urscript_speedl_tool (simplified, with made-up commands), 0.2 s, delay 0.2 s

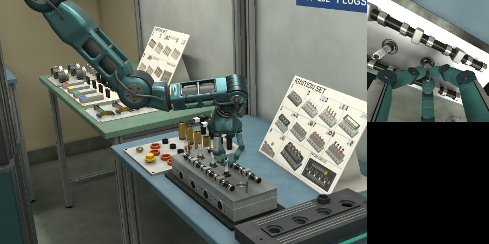R 90 601 1383, 1 100 0, 40 0 -92, 7, tips 0 -12 151, 10 6 150, -11 6 151. Base. Camera 715, -2 33 95, 100 6 0

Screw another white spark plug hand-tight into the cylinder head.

speedl(in_tool([0.002, 0.001, 0.000, -0.01, -0.04, 2.13]), a=5)
rq_move(255)
set_thumb([0.000, -0.008, 0.007])
set_index([0.000, -0.001, 0.001])
set_middle([0.000, 0.000, 0.000])
set_base([0.000, 0.000, 0.00])
